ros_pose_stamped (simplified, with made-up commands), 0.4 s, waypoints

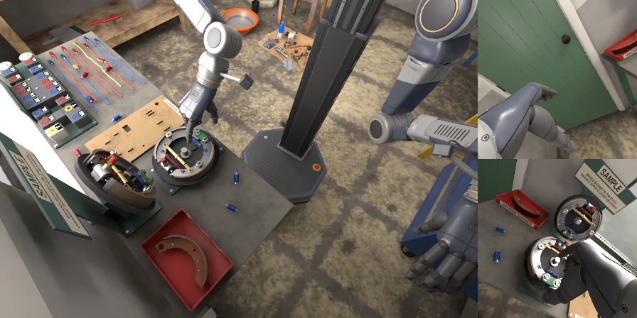R 446 -163 114, 1 3 -100, 99 -14 0, 56, tips 15 0 125, 15 97 125, 7 43 74, -10 40 66, -21 39 59. L 443 404 163, 29 0 -96, -96 0 -29, 96, tips 15 12 123, 21 -106 124, 4 -106 125, -13 -107 122, -28 -104 102. Base. Camera 700 138 640, -40 -27 -88, -59 81 2
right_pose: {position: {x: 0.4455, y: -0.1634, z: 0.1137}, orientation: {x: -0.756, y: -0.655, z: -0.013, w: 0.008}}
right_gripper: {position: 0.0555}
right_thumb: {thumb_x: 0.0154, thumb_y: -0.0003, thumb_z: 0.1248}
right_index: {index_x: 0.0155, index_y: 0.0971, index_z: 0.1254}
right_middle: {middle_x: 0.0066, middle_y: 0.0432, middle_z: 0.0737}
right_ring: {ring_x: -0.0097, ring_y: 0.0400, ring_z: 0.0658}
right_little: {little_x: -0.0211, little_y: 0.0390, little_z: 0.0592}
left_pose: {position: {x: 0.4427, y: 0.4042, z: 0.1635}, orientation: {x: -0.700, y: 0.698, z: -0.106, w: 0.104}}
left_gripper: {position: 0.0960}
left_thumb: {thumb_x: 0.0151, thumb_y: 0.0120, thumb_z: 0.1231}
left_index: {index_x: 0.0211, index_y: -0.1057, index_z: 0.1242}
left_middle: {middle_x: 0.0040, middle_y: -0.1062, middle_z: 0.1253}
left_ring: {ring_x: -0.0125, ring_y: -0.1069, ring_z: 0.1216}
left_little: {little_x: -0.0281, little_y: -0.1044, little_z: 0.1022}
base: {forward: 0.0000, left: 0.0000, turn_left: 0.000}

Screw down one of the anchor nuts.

right_pose: {position: {x: 0.4451, y: -0.1662, z: 0.1197}, orientation: {x: -0.756, y: -0.655, z: -0.013, w: 0.009}}
right_gripper: {position: 0.0268}
right_thumb: {thumb_x: 0.0153, thumb_y: 0.0206, thumb_z: 0.1246}
right_index: {index_x: 0.0155, index_y: 0.0765, index_z: 0.1253}
right_middle: {middle_x: 0.0066, middle_y: 0.0436, middle_z: 0.0728}
right_ring: {ring_x: -0.0097, ring_y: 0.0408, ring_z: 0.0653}
right_little: {little_x: -0.0208, little_y: 0.0387, little_z: 0.0586}
left_pose: {position: {x: 0.4428, y: 0.4041, z: 0.1638}, orientation: {x: -0.700, y: 0.699, z: -0.102, w: 0.106}}
base: {forward: 0.0001, left: -0.0002, turn_left: 0.000}
